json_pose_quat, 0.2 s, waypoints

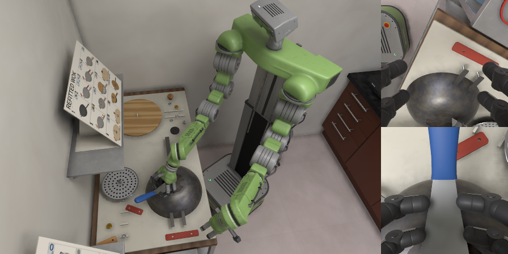R 655 13 123, 49 4 -87, 8 -100 0, 23, tips 18 -20 129, 18 19 131, -18 26 129, -18 -27 130. L 581 320 231, -1 -25 -97, 100 -3 0, 78, tips 18 47 147, 18 -47 147, -18 -47 147, -18 46 147. Base. Camera 912 538 1327, -40 -48 -78, -79 61 2
{"right": {"position": [0.655, 0.013, 0.123], "rotation": [0.011, -0.966, -0.040, -0.254], "gripper": 0.023, "thumb": [0.018, -0.020, 0.129], "index": [0.018, 0.019, 0.131], "middle": [-0.018, 0.026, 0.129], "ring": [-0.018, -0.027, 0.130]}, "left": {"position": [0.581, 0.320, 0.231], "rotation": [0.085, 0.710, 0.693, -0.090], "gripper": 0.078, "thumb": [0.018, 0.047, 0.147], "index": [0.018, -0.047, 0.147], "middle": [-0.018, -0.047, 0.147], "ring": [-0.018, 0.046, 0.147]}, "base": [0.000, 0.000, 0.000]}

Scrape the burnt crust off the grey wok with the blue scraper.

{"right": {"position": [0.591, 0.012, 0.123], "rotation": [0.011, -0.966, -0.038, -0.256], "gripper": 0.021, "thumb": [0.018, -0.020, 0.130], "index": [0.018, 0.017, 0.129], "middle": [-0.018, 0.022, 0.129], "ring": [-0.018, -0.022, 0.129]}, "left": {"position": [0.581, 0.320, 0.232], "rotation": [0.088, 0.709, 0.694, -0.092], "gripper": 0.079, "ring": [-0.018, 0.047, 0.147]}, "base": [0.000, -0.001, 0.001]}
